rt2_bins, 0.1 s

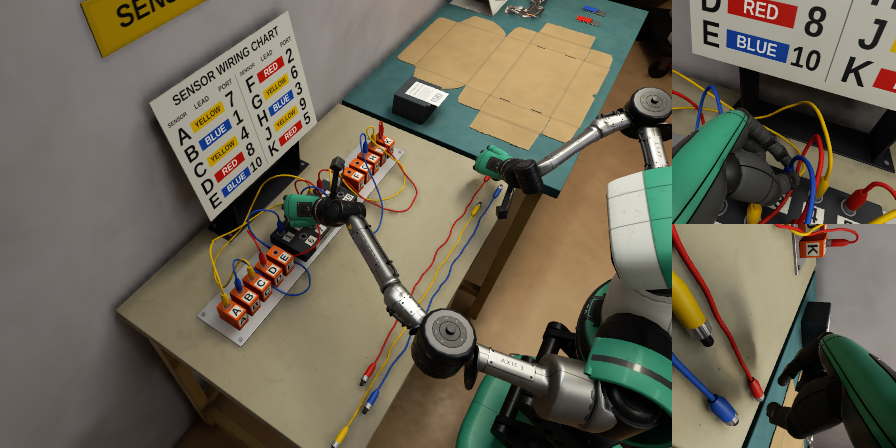R 486 -327 895, -1 -73 -68, 100 -1 0, 11, tips 15 28 124, 15 65 125, 7 44 74, -10 40 66, -21 39 60. L 834 83 927, 40 -57 -72, -82 -57 -1, 0, tips 16 -36 125, 17 -56 126, 7 -45 63, -10 -43 56, -22 -41 51. Base. Camera 346 692 1805, 33 -53 -78, -84 -55 2

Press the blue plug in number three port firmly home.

0 128 128 128 128 128 128 226 128 128 128 128 128 128 128 128 128 128 128 128 128 128 128 128 127 130 128 128 128 255 128 128 128 128 128 128 128 128 128 128 128 128 128 128 128 128 128 128
